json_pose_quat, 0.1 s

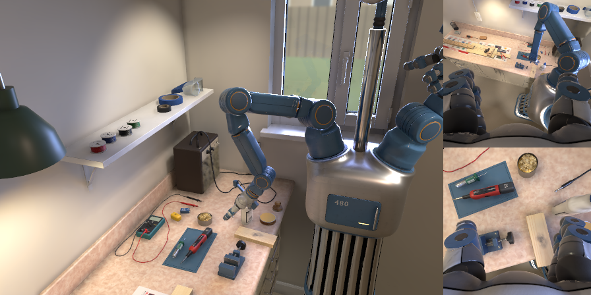R 205 -434 176, -10 -52 -85, -93 34 -10, 115, tips 0 -72 116, 15 70 117, -15 71 117. L 284 110 788, 19 -82 -55, -96 -28 9, 115, tips 0 72 116, 15 -71 117, -15 -71 117. Camera 1314 -52 1001, -84 -34 -42, -36 93 -3
{"right": {"position": [0.205, -0.434, 0.176], "rotation": [0.196, 0.540, -0.795, 0.194], "gripper": 0.115, "thumb": [0.000, -0.072, 0.116], "index": [0.015, 0.070, 0.117], "middle": [-0.015, 0.071, 0.117]}, "left": {"position": [0.284, 0.110, 0.788], "rotation": [0.316, 0.715, -0.512, 0.357], "gripper": 0.115, "thumb": [0.000, 0.072, 0.116], "index": [0.015, -0.071, 0.117], "middle": [-0.015, -0.071, 0.117]}}

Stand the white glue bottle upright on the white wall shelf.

{"right": {"position": [0.185, -0.424, 0.169], "rotation": [0.246, 0.540, -0.777, 0.212], "middle": [-0.015, 0.070, 0.117]}, "left": {"position": [0.283, 0.110, 0.788]}}
